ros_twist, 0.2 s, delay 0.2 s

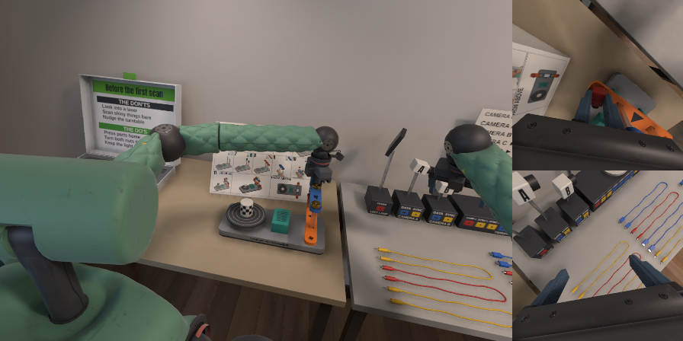R 653 -711 255, 32 -35 -88, -53 -84 14, 110. L 757 -327 118, 0 0 -100, -90 -43 0, 21. Base. Camera -105 -267 679, 85 16 -50, 21 -98 6

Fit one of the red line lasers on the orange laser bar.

right_twist: {linear: {x: 0.000, y: 0.000, z: 0.000}, angular: {x: 0.00, y: 0.00, z: 0.00}}
right_gripper: {position: 0.110}
left_twist: {linear: {x: -0.002, y: 0.001, z: 0.001}, angular: {x: 0.00, y: 0.00, z: 0.00}}
left_gripper: {position: 0.036}
cmd_vel: {linear: {x: 0.000, y: 0.000}, angular: {z: 0.00}}
